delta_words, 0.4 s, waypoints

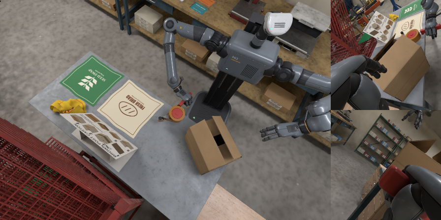R 257 1259 629, 34 88 -34, 60 -47 -64, 10, tips 19 7 123, 24 34 75, 6 32 75, -12 28 73. L 625 928 311, 0 100 1, 100 0 6, 96, tips 17 13 122, 29 -106 123, 6 -107 125, -18 -107 121. Base. Camera 1299, 6 91 42, 100 -7 0

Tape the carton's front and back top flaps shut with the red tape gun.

R up 7 tipnear 1 tipleft 1 open 1t500500500i500501496m500501497r500500496 L right 1 up 6t500499500i500499500m500500500r500500500 B500500500
